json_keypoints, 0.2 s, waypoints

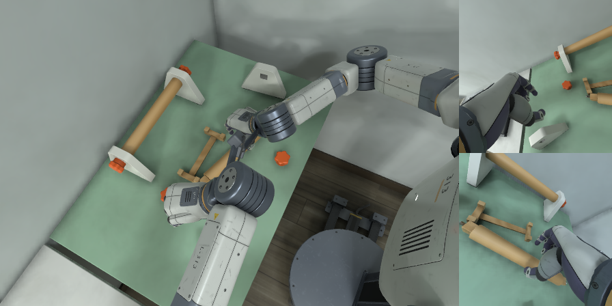R 539 -122 868, 0 0 -100, 96 -29 0, 38, tips 15 11 124, 15 83 125, 6 44 74, -10 40 66, -22 39 59. L 521 140 1014, 8 4 -100, -92 -39 -9, 22, tips 15 -21 124, 16 -72 125, 7 -43 74, -10 -40 65, -21 -39 59. Base. Camera 330 239 1653, 25 -35 -90, -88 -48 -5
{"right": {"points": [538.3, -122.5, 988.0, 510.9, -114.0, 868.0, 566.2, -130.8, 868.1], "thumb": [15.0, 10.7, 124.3], "index": [15.1, 83.4, 125.3], "middle": [6.1, 43.6, 73.9], "ring": [-10.1, 40.0, 65.7], "little": [-21.6, 39.4, 59.4]}, "left": {"points": [511.0, 135.3, 1133.6, 501.7, 131.5, 1012.2, 540.1, 147.8, 1015.9], "thumb": [15.4, -20.6, 123.6], "index": [15.7, -71.7, 124.7], "middle": [6.5, -43.4, 73.7], "ring": [-9.7, -40.4, 65.4], "little": [-20.9, -38.8, 59.2]}, "base": [0.0, 0.0, 0.000]}

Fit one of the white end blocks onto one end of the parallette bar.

{"right": {"points": [538.1, -122.5, 988.5, 510.5, -114.0, 868.4, 566.3, -130.9, 868.5], "thumb": [14.7, 10.7, 124.3], "index": [15.1, 83.6, 125.3], "middle": [6.2, 43.6, 74.0], "ring": [-10.1, 40.0, 65.8], "little": [-21.4, 39.4, 59.5]}, "left": {"points": [468.4, 171.6, 1100.4, 458.5, 167.3, 978.5, 500.5, 189.6, 983.7], "thumb": [14.4, -17.1, 124.3], "index": [14.8, -76.7, 125.2], "middle": [6.0, -43.5, 74.6], "little": [-20.5, -38.9, 59.7]}, "base": [0.0, 0.2, 0.000]}
